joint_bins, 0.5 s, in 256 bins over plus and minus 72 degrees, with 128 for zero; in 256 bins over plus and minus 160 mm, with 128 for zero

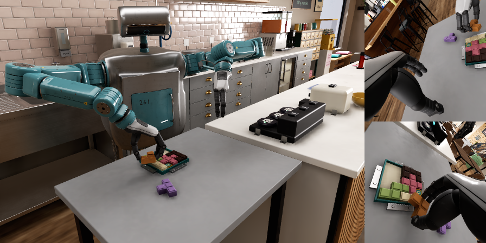R joints 115 55 -114 111 113 -44 -30, 463 -169 68, 0 -1 -100, 28 96 -1, 42, tips 15 18 124, 21 74 125, 4 75 125. L joints 119 49 -95 123 82 -63 44, 464 118 174, 1 0 -100, -82 57 -1, 78, tips 15 0 124, 21 -93 125, 4 -93 125. Torso joints 279. Camera 1190 -451 470, -81 46 -35, 50 86 -2

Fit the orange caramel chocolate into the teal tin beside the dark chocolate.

121 108 136 135 135 124 110 74 128 128 128 128 128 128 128 128 128 128 128 128 128 128 128 128 208 128 128 128 128 128 128 128 128 128 128
